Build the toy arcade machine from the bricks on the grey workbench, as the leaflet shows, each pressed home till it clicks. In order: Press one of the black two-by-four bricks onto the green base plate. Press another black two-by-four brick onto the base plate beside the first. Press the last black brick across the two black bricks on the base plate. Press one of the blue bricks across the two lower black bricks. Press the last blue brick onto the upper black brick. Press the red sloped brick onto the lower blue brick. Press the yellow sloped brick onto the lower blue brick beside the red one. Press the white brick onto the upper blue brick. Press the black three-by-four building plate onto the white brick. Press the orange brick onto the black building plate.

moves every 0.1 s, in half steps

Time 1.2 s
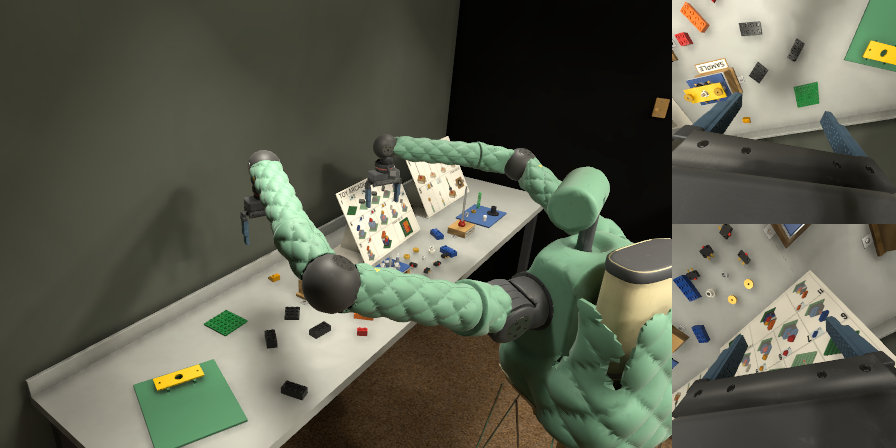C526 R549697711500600500412500453110e675658718 L457677596500600500412500453110e506642481

R503496499 L503496497
B500502501
B499506504
B497511507
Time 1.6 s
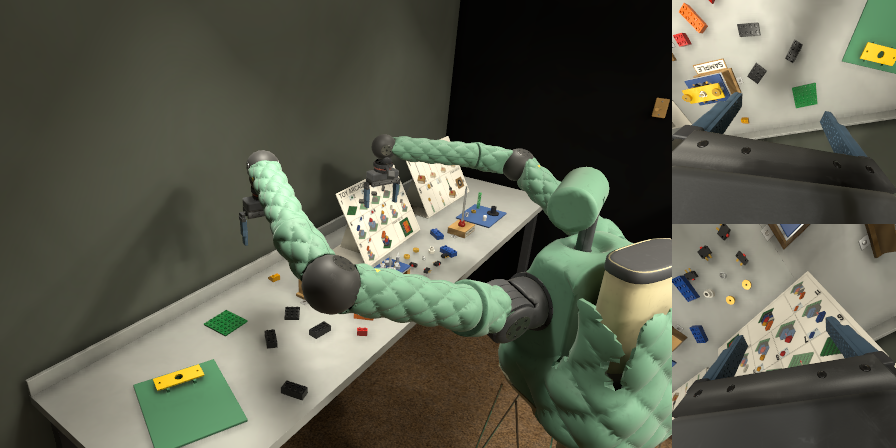C526 R547697709500600500412500453110e673658717 L456677594500600500412500453110e505642479

B496517511
B495523514
B494528518
R504498500 B492533521
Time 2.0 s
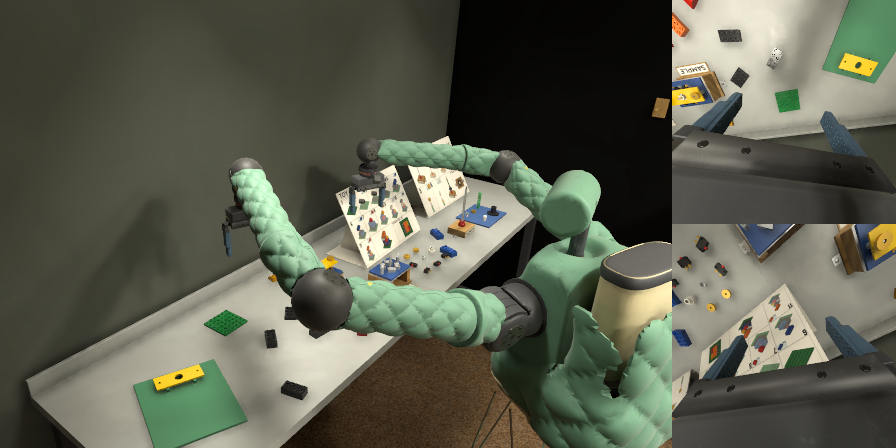C526 R531697696500600500414500449110e659658710 L446677576500600500414500449110e502643466

L504496500 B491537524
B490540526
B489544528
B489546529
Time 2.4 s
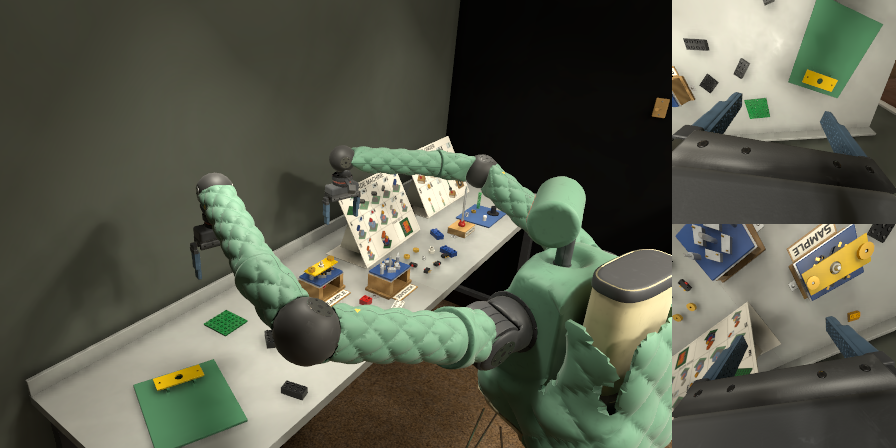C526 R508697672500600500418500442110e635658697 L431677546500600500418500442110e496643441

B488548531
B488550533
B488551533
B488549532
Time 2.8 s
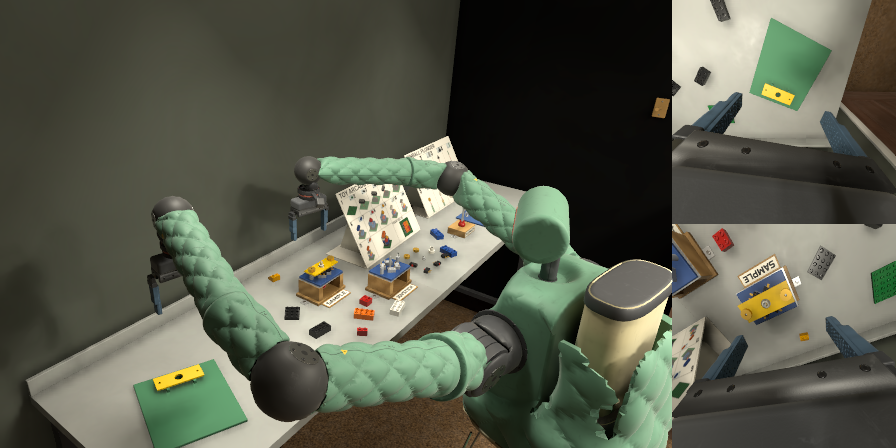C526 R481697641500600500424500435110e606658678 L417678509500600500424500435110e491643411

B487549532
B488548531
B489545529
B490541526
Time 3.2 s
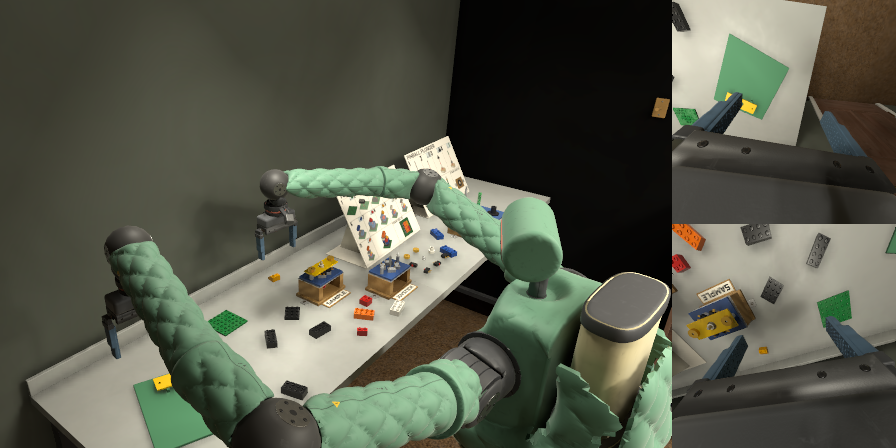C526 R460697610500600500430500428110e581658658 L407678473500600500430500428110e490642381

B491539525
B492534522
B493528519
B494524516
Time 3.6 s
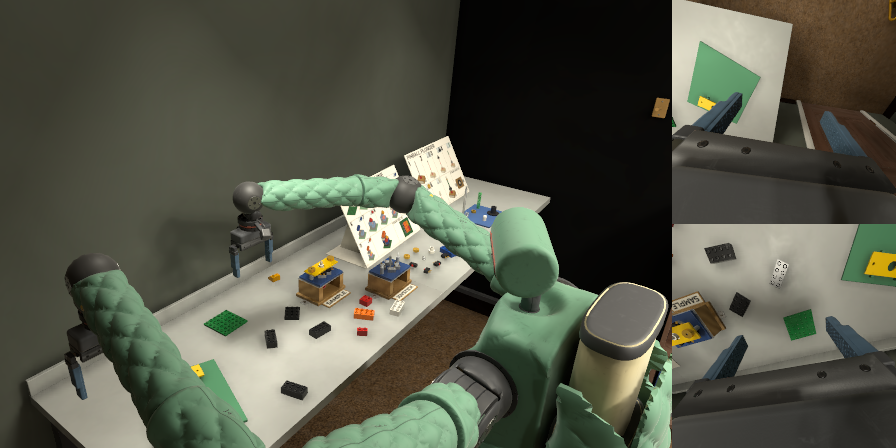C526 R446697587500600500435500424110e562658641 L402677447500600500435500424110e490642359

B496518511
B497513508
hold
hold
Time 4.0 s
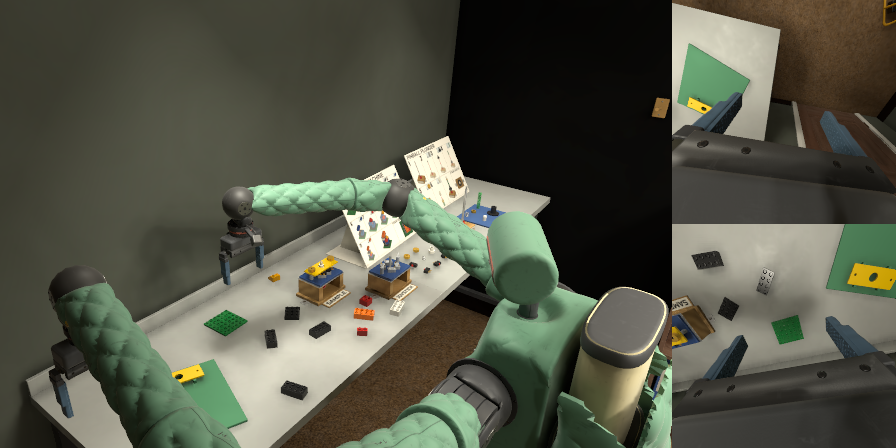C526 R442697580500600500436500423110e556658635 L401677438500600500436500423110e491642351

hold
hold
hold
hold
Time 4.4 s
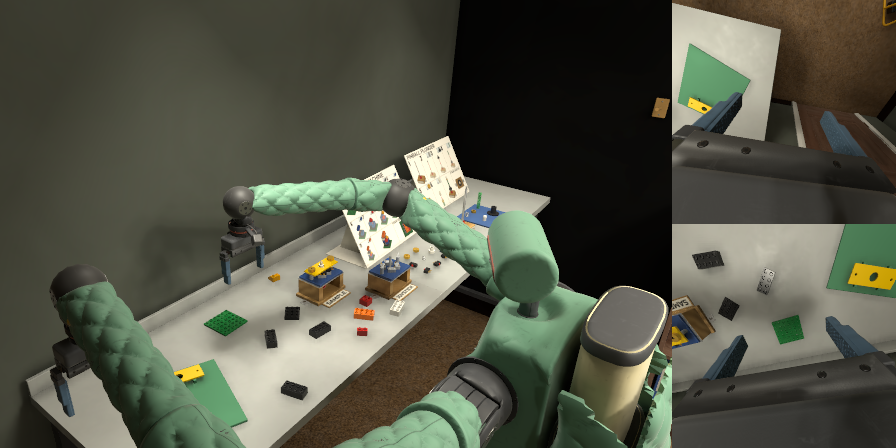C526 R442697580500600500436500423110e556658634 L401677439500600500436500423110e491642351

hold
hold
hold
R516512483500498500460 L504496500
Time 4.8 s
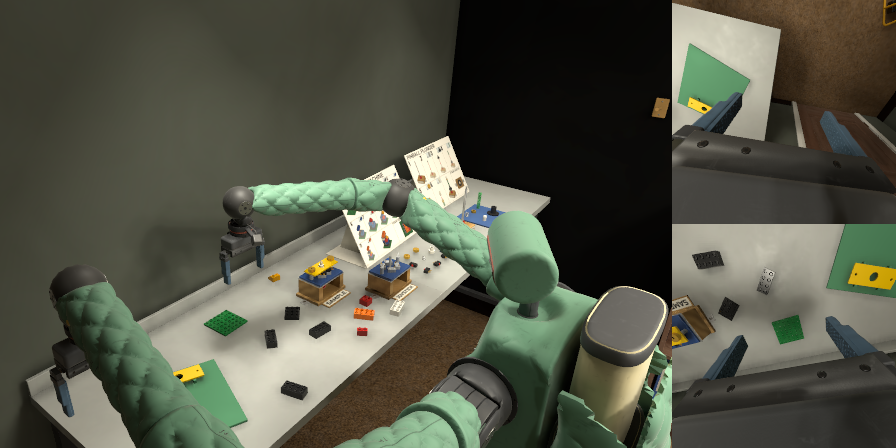C526 R442697580500600500436500423110e556658635 L401677439500600500436500423110e491642351

R529528460500494500460
R543544440500492500460
R553554427500490500460e494526504
R560562422500488500461e494528504
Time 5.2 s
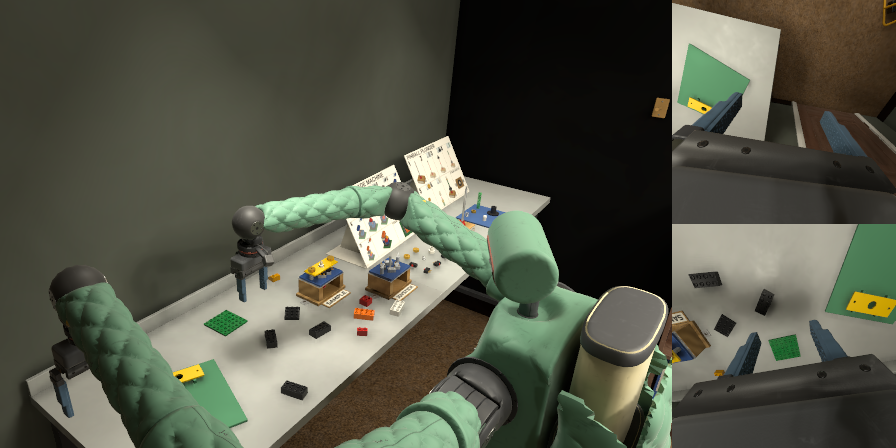C526 R451708567500600501441501419059e556662637 L401677439500600500436500423110e491642351

R561562420500488500500e489530500
R557560423498490499500e483532494
R558560421498488499500e483532494
R558560421500488500500
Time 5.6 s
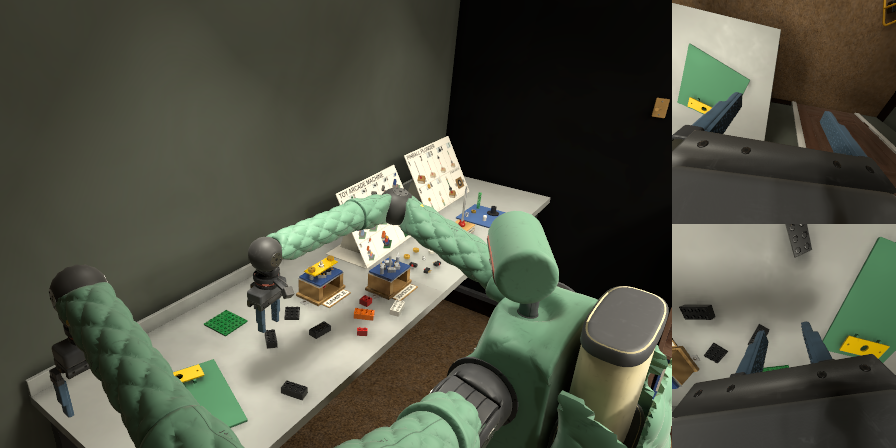C526 R463722550500600500449500414048e555667637 L401677439500600500436500423110e491642351

R557560423500490500500
R557562423498490499500
R557560423498488499500e472532480
R550552433499490502500
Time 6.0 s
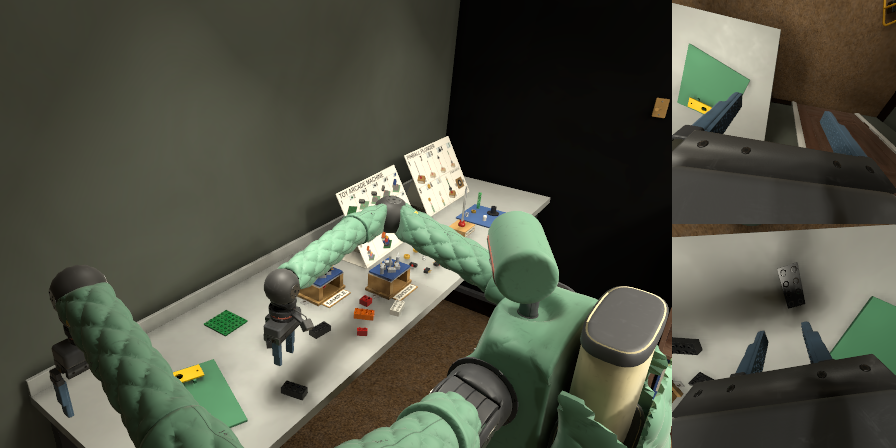C526 R473733535500600500455500411048e551672635 L401677439500600500436500423110e491642351

R544548441499492502500
R532540459498494499500
R521534474
R513522486500498500500
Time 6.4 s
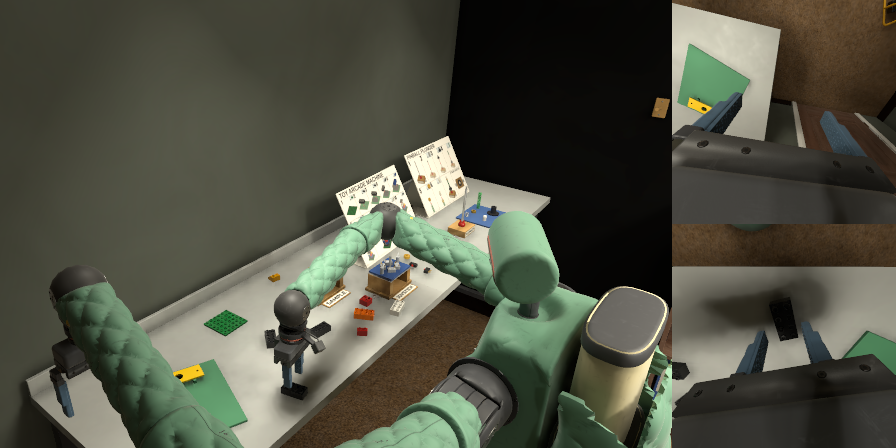C526 R480744526500600500459500409048e548677632 L401677439500600500436500423110e491642351

R507510494
hold
hold
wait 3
R504494500
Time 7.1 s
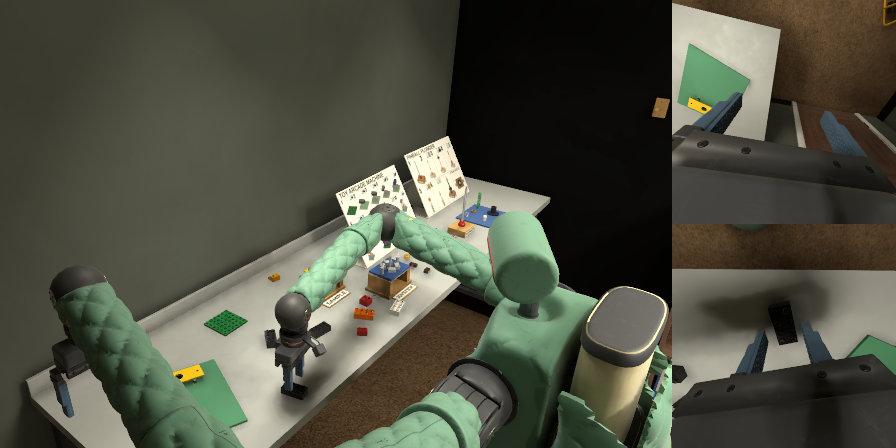C526 R480745525500600500459500409048e547678632 L401677439500600500436500423110e491642351

hold
R504496500
hold
hold
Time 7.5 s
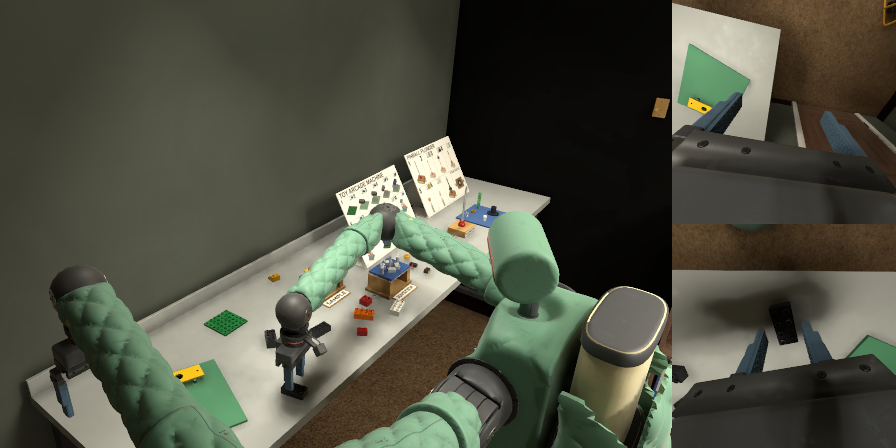C526 R481744525500600500459500409048e547678632 L401677439500600500436500423110e491642351

R500512500
R500528500500498500500
R500532500
R502526501
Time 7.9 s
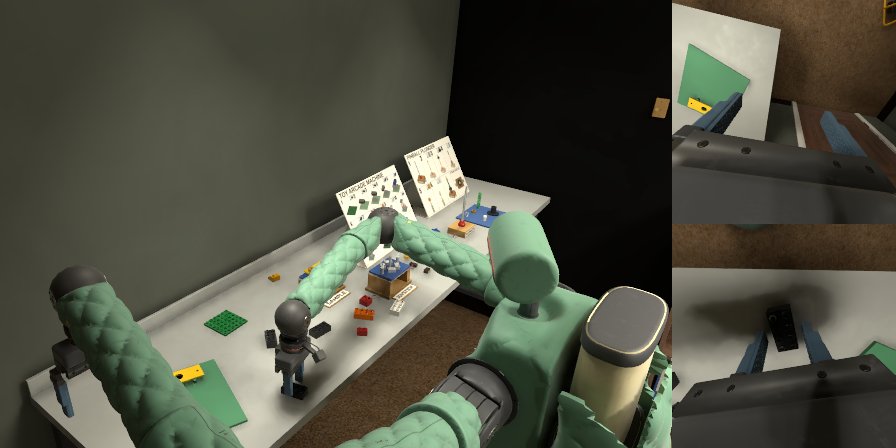C526 R480750525500600500460500408048e547681632 L401677439500600500436500423110e491642351

R503516499
R503508499500500500470e494508495
R502502501e495502496
R502500501
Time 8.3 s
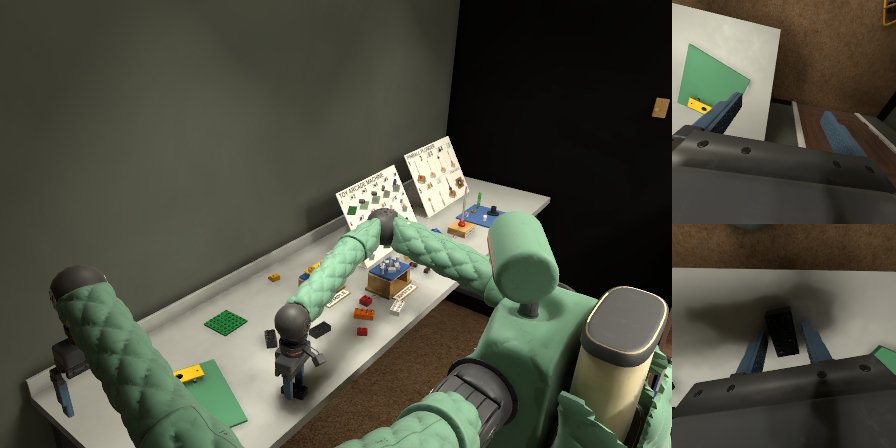C526 R480752525500600500460500408048e546682632 L401677439500600500436500423110e491642351

hold
hold
hold
hold
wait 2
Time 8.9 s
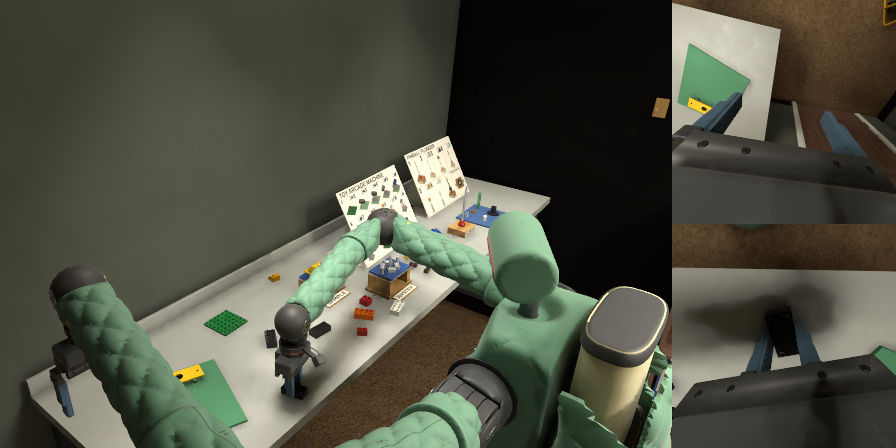C526 R480752525500600500460500408030e546682632 L401677439500600500436500423110e491642351

R501472503
R498448510
R476438538499504502500
R455446565500506500500
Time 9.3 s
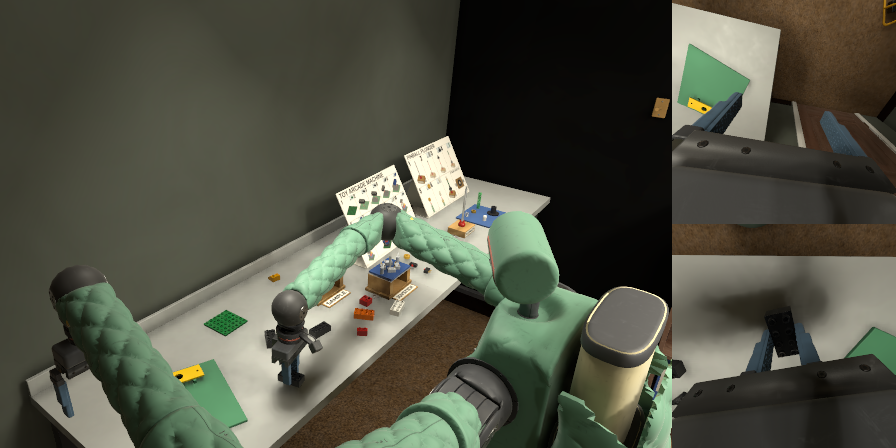C526 R478744528500600500459500409030e548678633 L401677438500600500436500423110e491642351

R441458585500506500500e519490517
R437470590500506500500e514494513
R435476594500508500500e512500512
R435482594500508500500e506506507
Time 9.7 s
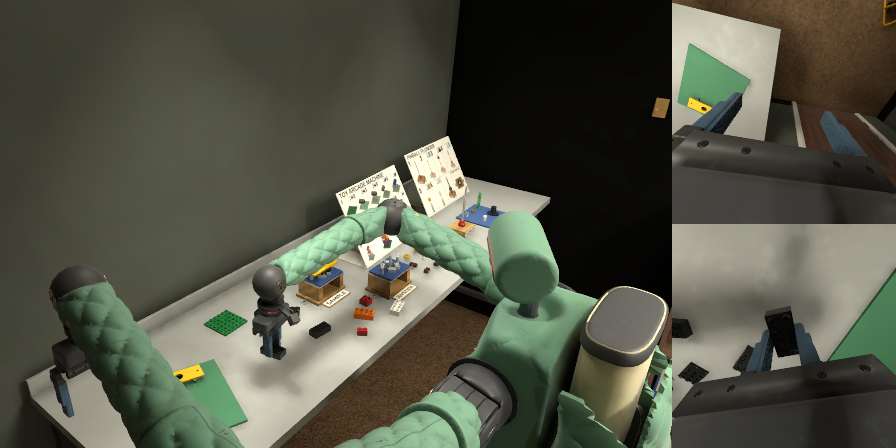C526 R464738547501600500455500411030e553676637 L401677439500600500436500423110e491642351

R435486594501508503500e501506503
R436490592501506503500
R435492594502506501500
R436498592500508500500
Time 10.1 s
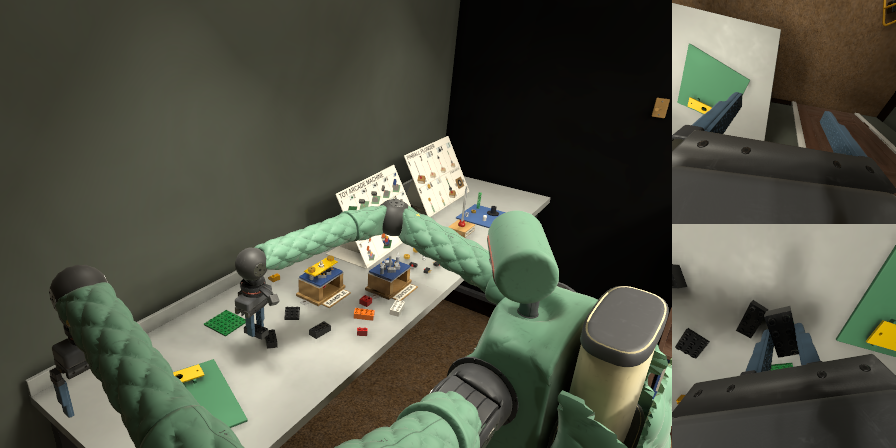C526 R448736569501600500449500414030e554677639 L401677439500600500436500423110e491642351

R435502594501508503500e483516488
R435506594501508503500e481516485
R435508594502506501500e471516476
R437514590502506501500e469520473
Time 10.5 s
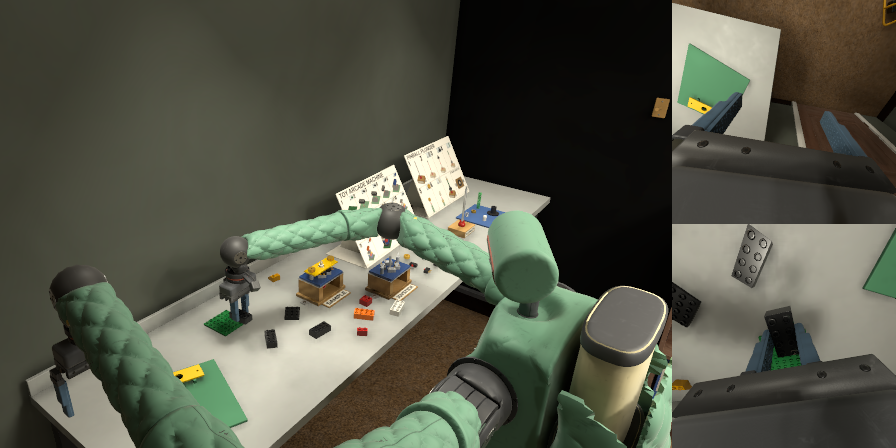C526 R434738589501600499445500416030e553679638 L401677439500600500436500423110e491642351

R440516583501506503500
R450518572501506503500
R466520550
R480520530502502501500
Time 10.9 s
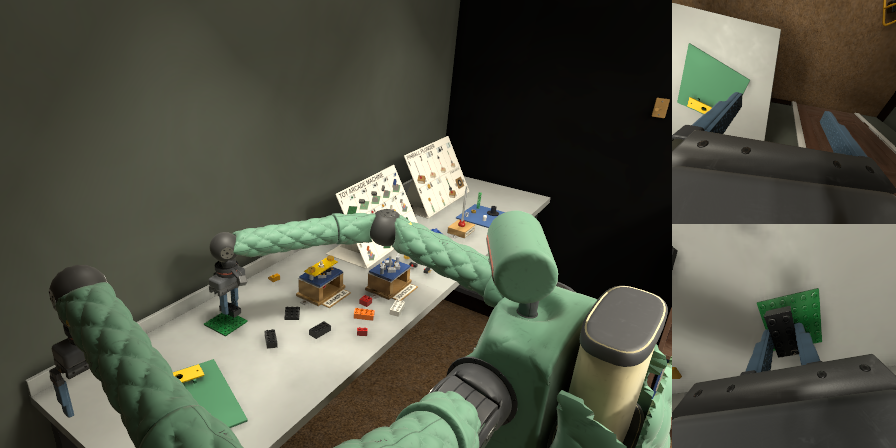C526 R425742602500600499442500418030e549684634 L401677439500600500436500423110e491642351

R491514516
R497508507
R501502503
R503500499
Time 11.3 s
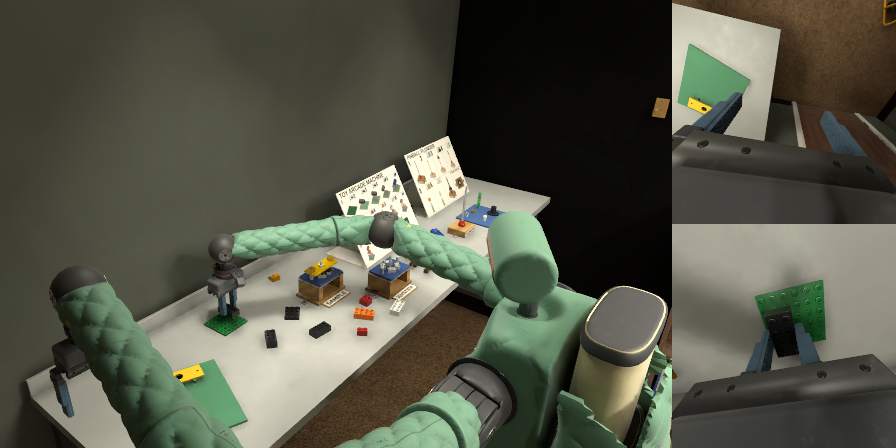C526 R423745604500600500442500419030e548685634 L401677439500600500436500423110e491642350

hold
hold
R503508499
R504520500500502500500
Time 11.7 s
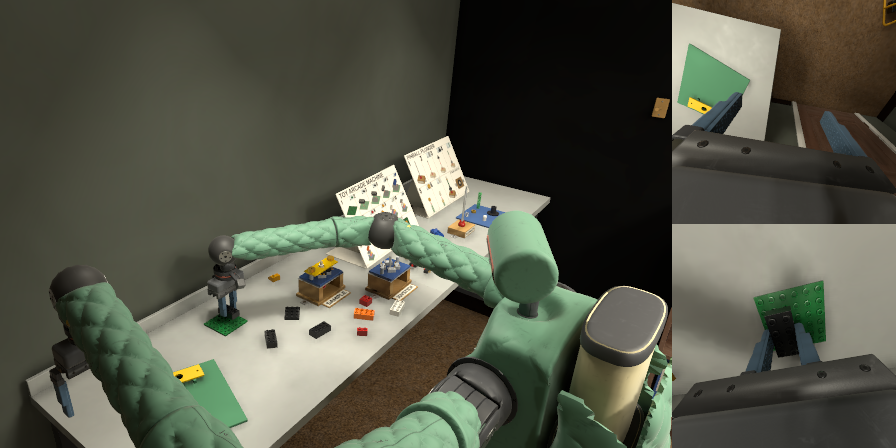C526 R423746604500600500442500419030e547686634 L401677439500600500436500423110e491642351

R504520502e484518486
R501514503e487510485
hold
R503500497
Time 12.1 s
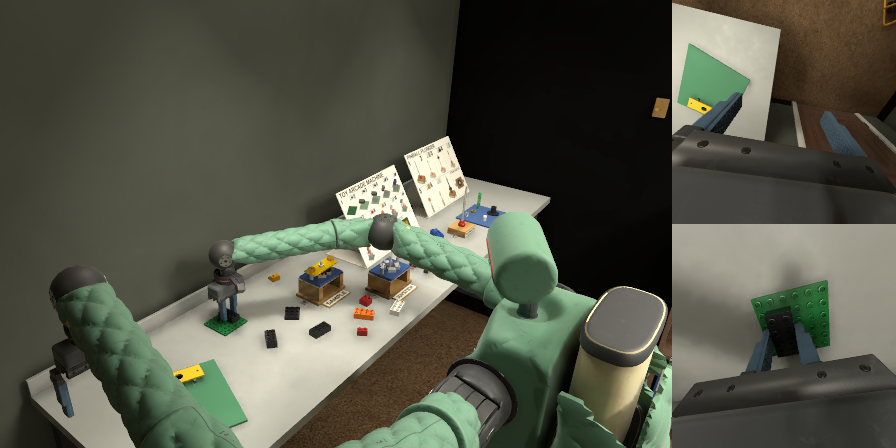C526 R423750604500600500441500419031e547687633 L401677439500600500436500423110e491643351

R505500498
R506500501
R504502502
R501506503
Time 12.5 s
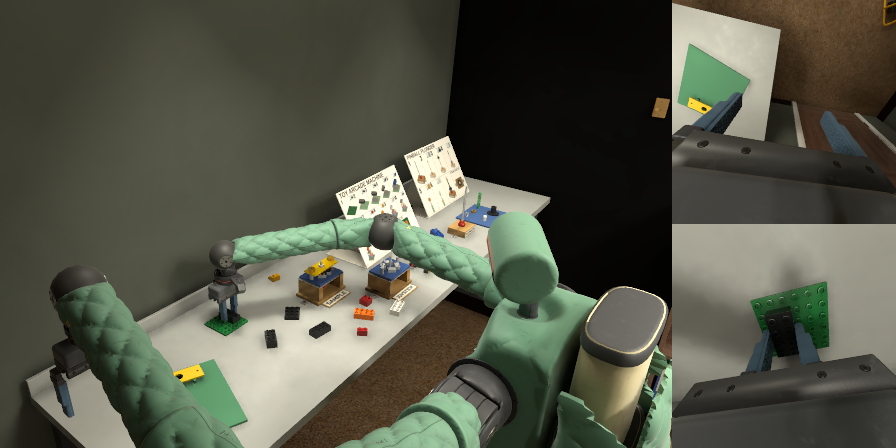C526 R424750604500600500441500419030e547687634 L401677439500600500436500423110e491643351

R501518503
R502528501
R502530501
hold
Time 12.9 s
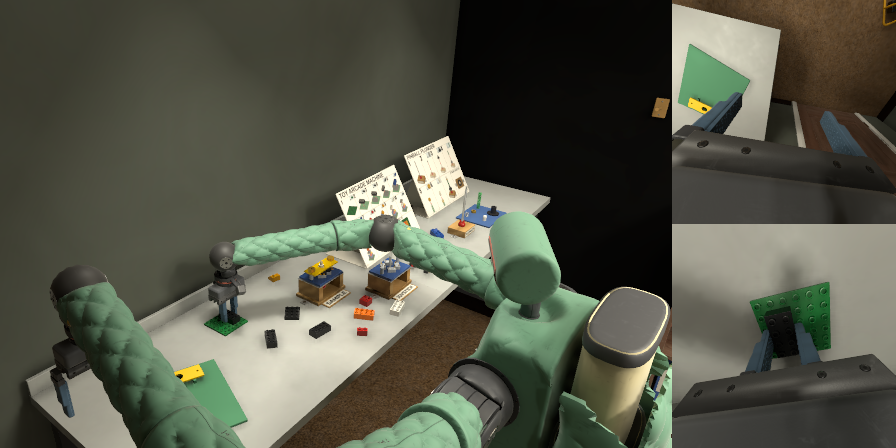C526 R424751604500600500441500419031e547688633 L401677438500600500436500423110e491642351

hold
hold
R502510501
R502500501
R502498501
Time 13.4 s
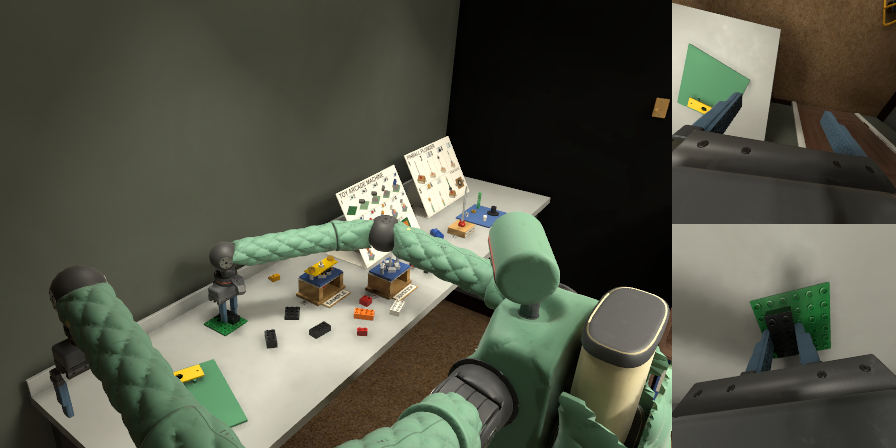C526 R423751604500600500441500419031e547688633 L401678439500600500436500423110e490643351

R503496499500500500510
hold
hold
hold
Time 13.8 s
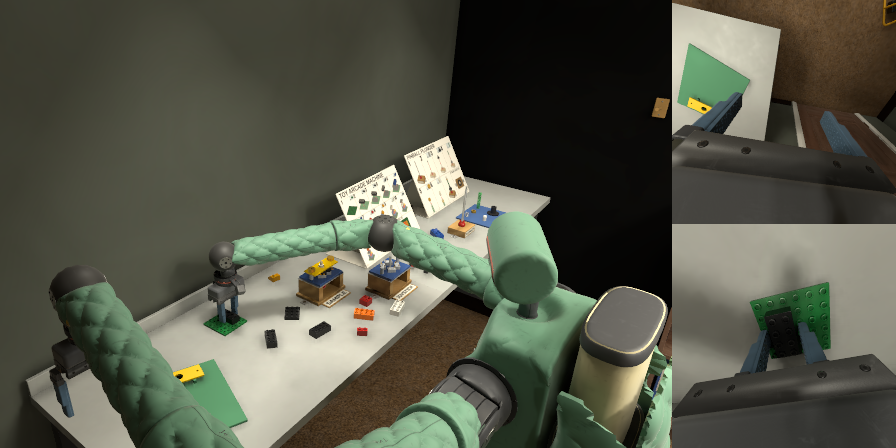C526 R423751604500600500441500419041e547688634 L401677439500600500436500423110e491643351

hold
hold
R504472500
R509448495500496500539
R525440485500484500500e501474498
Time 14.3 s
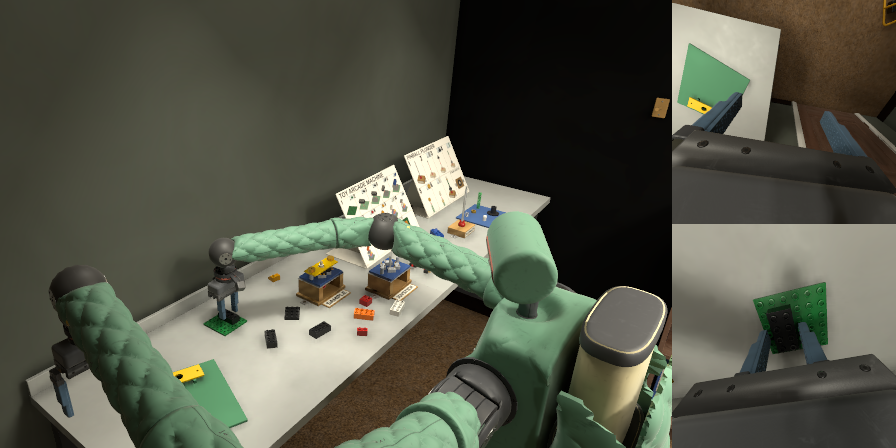C526 R424746604500600500442500419041e548686634 L401677439500600500436500423110e491643351

R544450472500472500500e513478510
R555464466500466500500e520488518
R557482462498464499500e519500517
R557490462498462499500e519502517
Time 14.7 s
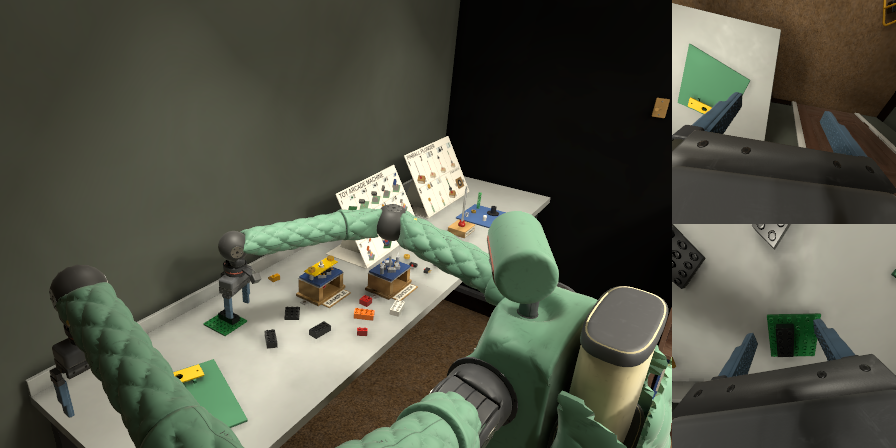C526 R432739598500600501459500409080e554681639 L401677439500600500436500423110e491642351

R556496459498462499500e517508516
R557498462500462500500e517510516
R557502462500462500500e514508513
R557504462498464499500e514512513
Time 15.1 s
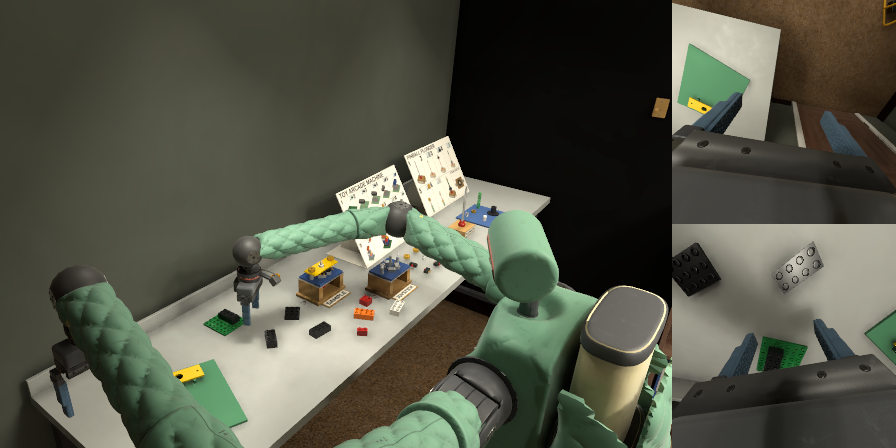C526 R445739589499600500489500401080e560681644 L401677439500600500436500423110e491642350

R555504461498464499500e507508508
R553510465500466500500e507512508
R546512471500470500500
R534516478498478499500
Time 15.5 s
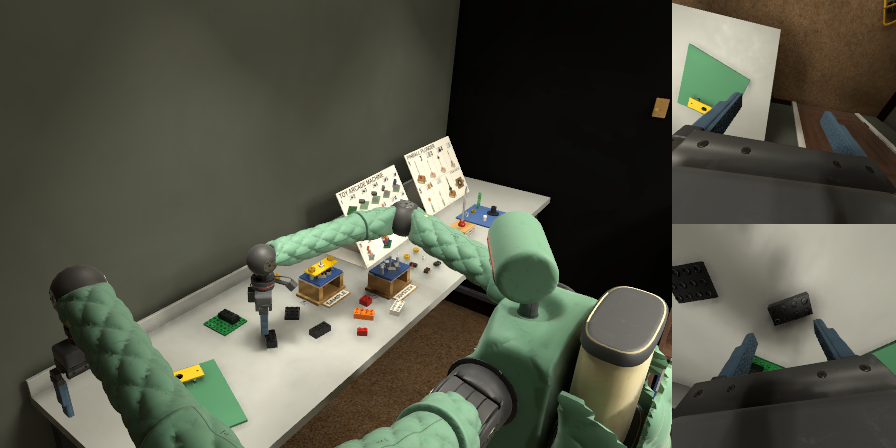C526 R456741581499600500514500401080e564682648 L401677439500600500436500423110e491643351

R525518485500484500500
R515514491500492500500
R509506495500496500500
R505502498
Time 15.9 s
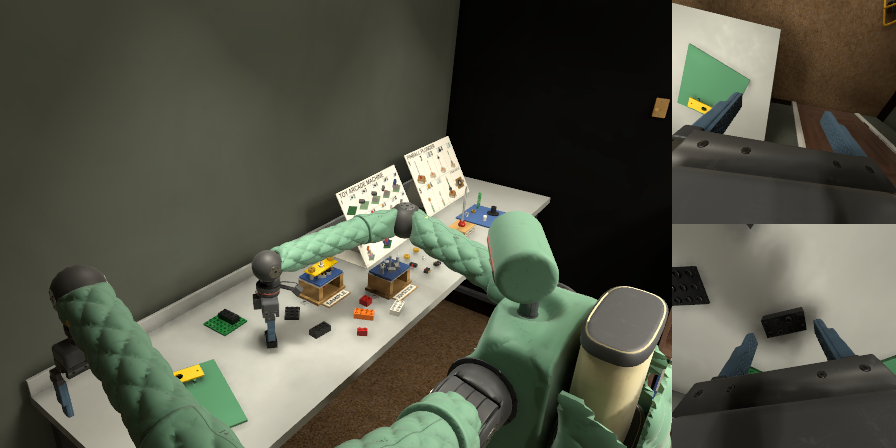C526 R459744579500600500522500402080e565684649 L401677439500600500436500423110e491643351

hold
hold
hold
R504510500
R504524500
